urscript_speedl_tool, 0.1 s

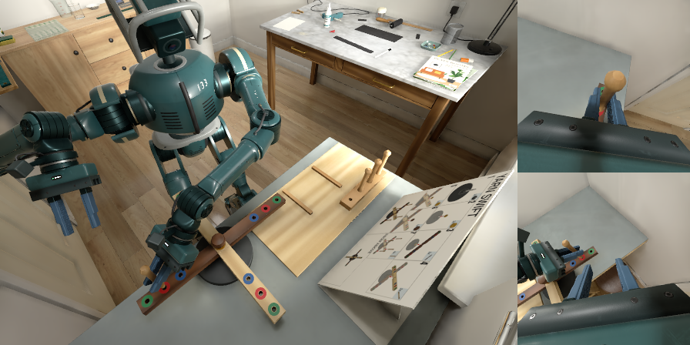R -393 462 258, 22 72 -66, -95 1 -31, 43. L -266 587 179, -51 60 -61, -77 0 64, 14. Base. Camera 716, -4 77 64, 100 5 0

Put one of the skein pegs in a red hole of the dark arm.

speedl(in_tool([0.000, 0.000, 0.000, 0.00, 0.00, 0.00]), a=5) # right
rq_move(156) # right
speedl(in_tool([-0.004, -0.005, 0.004, 0.00, 0.00, 0.00]), a=5) # left
rq_move(228) # left
set_base([0.000, 0.000, 0.00])
